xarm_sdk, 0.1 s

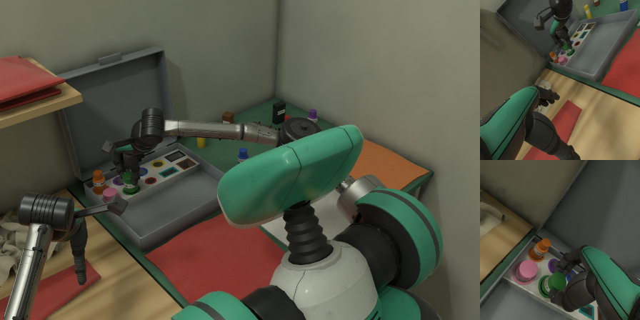R 737 43 67, 4 2 -100, 100 3 4, 26, tips 15 25 125, 24 66 125, 6 66 125, -10 43 56, -22 42 50. L 491 273 131, -1 0 -100, -92 40 1, 96, tips 15 12 123, 21 -106 124, 4 -106 125, -13 -107 122, -28 -104 102. Base. Camera -194 457 789, 63 -53 -56, -64 -77 0
right.set_servo_cartesian([736.9, 42.6, 67.2, 177.7, -1.1, 91.6])
right.set_gripper_position(231)
right.move_thumb(14.9, 24.6, 124.5)
right.move_index(24.0, 65.6, 125.5)
right.move_middle(6.2, 65.9, 125.4)
right.move_ring(-10.2, 42.8, 55.5)
right.move_little(-22.1, 42.3, 50.5)
left.set_servo_cartesian([490.7, 273.2, 131.0, 179.5, -0.1, -113.7])
left.set_gripper_position(850)
left.move_thumb(15.1, 12.0, 123.1)
left.move_index(21.1, -105.7, 124.2)
left.move_middle(4.0, -106.2, 125.3)
left.move_ring(-12.5, -106.9, 121.5)
left.move_little(-28.1, -104.4, 102.2)
base.move(0.0, 0.0, 0.0)

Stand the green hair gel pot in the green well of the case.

right.set_servo_cartesian([737.5, 42.7, 60.7, 177.8, -1.1, 91.6])
right.set_gripper_position(98)
right.move_thumb(15.7, 35.9, 121.5)
right.move_index(22.9, 58.8, 123.6)
right.move_middle(6.2, 61.8, 124.2)
right.move_ring(-10.5, 42.6, 55.6)
right.move_little(-21.5, 41.8, 50.9)
left.set_servo_cartesian([490.7, 272.9, 131.2, 179.5, -0.1, -113.7])
